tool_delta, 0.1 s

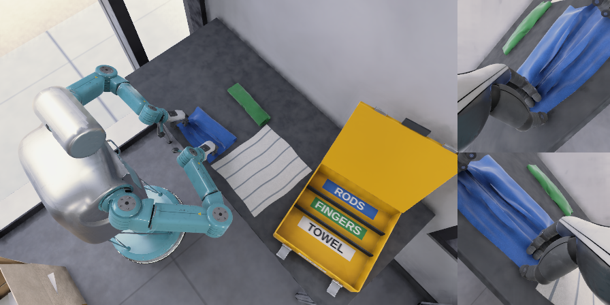R -151 1323 544, 0 100 0, 66 0 75, 22, tips 15 28 124, 21 65 125, 4 65 125. L -287 1323 699, 0 100 1, -83 0 -56, 21, tips 15 -29 124, 21 -65 125, 4 -65 126. Base. Camera 1339, -4 92 39, 100 4 0

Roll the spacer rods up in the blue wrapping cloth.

R500500503t500500500i500499500m500500500 L500500503500500500501t500500500i500500500m500500500 B500500500
